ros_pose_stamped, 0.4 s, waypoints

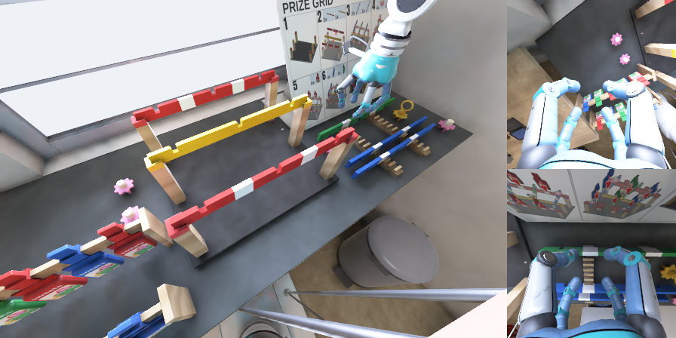R 437 -414 834, -1 2 -100, -55 -83 -1, 52, tips 0 -32 123, 32 0 123, 0 33 123, -32 0 123. L 386 284 1016, 0 0 -100, 45 -90 0, 49, tips 0 31 123, 31 0 123, 0 -31 123, -31 0 123. Base. Head -20 54. Camera 145 -25 1116, 55 -20 -81, -34 -94 0
right_pose: {position: {x: 0.4372, y: -0.4136, z: 0.8335}, orientation: {x: -0.957, y: 0.290, z: 0.006, w: 0.007}}
right_gripper: {position: 0.0516}
right_thumb: {thumb_x: 0.0000, thumb_y: -0.0324, thumb_z: 0.1233}
right_index: {index_x: 0.0324, index_y: 0.0000, index_z: 0.1234}
right_middle: {middle_x: 0.0000, middle_y: 0.0325, middle_z: 0.1230}
right_ring: {ring_x: -0.0325, ring_y: 0.0000, ring_z: 0.1231}
left_pose: {position: {x: 0.3862, y: 0.2840, z: 1.0157}, orientation: {x: -0.973, y: -0.229, z: 0.002, w: 0.002}}
left_gripper: {position: 0.0485}
left_thumb: {thumb_x: 0.0000, thumb_y: 0.0310, thumb_z: 0.1230}
left_index: {index_x: 0.0307, index_y: 0.0000, index_z: 0.1230}
left_middle: {middle_x: 0.0000, middle_y: -0.0309, middle_z: 0.1232}
left_ring: {ring_x: -0.0306, ring_y: 0.0000, ring_z: 0.1232}
base: {forward: 0.0000, left: 0.0000, turn_left: 0.000}
head: {pan: -0.350, tilt: 0.941}

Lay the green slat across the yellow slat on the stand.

right_pose: {position: {x: 0.4371, y: -0.4129, z: 0.8216}, orientation: {x: -0.957, y: 0.290, z: 0.005, w: 0.006}}
right_gripper: {position: 0.0513}
right_thumb: {thumb_x: 0.0000, thumb_y: -0.0318, thumb_z: 0.1230}
right_index: {index_x: 0.0325, index_y: 0.0000, index_z: 0.1234}
right_middle: {middle_x: 0.0000, middle_y: 0.0326, middle_z: 0.1229}
right_ring: {ring_x: -0.0326, ring_y: 0.0000, ring_z: 0.1230}
left_pose: {position: {x: 0.3859, y: 0.2843, z: 1.0157}, orientation: {x: -0.973, y: -0.230, z: 0.001, w: 0.003}}
left_gripper: {position: 0.0482}
left_thumb: {thumb_x: 0.0000, thumb_y: 0.0305, thumb_z: 0.1230}
left_index: {index_x: 0.0309, index_y: 0.0000, index_z: 0.1229}
left_middle: {middle_x: 0.0000, middle_y: -0.0310, middle_z: 0.1232}
left_ring: {ring_x: -0.0307, ring_y: 0.0000, ring_z: 0.1232}
